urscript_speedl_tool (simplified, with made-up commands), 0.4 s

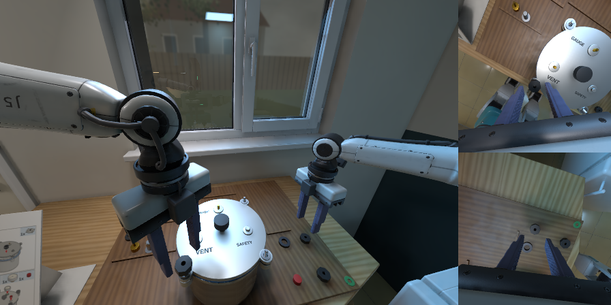R 253 403 359, 0 100 -1, 31 -1 -95, 50. L -91 295 187, 0 100 0, 66 0 76, 50. Base. Camera 514, 0 41 91, 100 0 0

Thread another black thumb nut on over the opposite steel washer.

right: speedl(in_tool([0.029, -0.004, 0.092, 0.00, -0.02, 0.79]), a=5)
right: rq_move(156)
left: speedl(in_tool([0.000, 0.000, 0.000, 0.00, 0.00, 0.00]), a=5)
left: rq_move(155)
set_base([0.000, 0.000, 0.000])
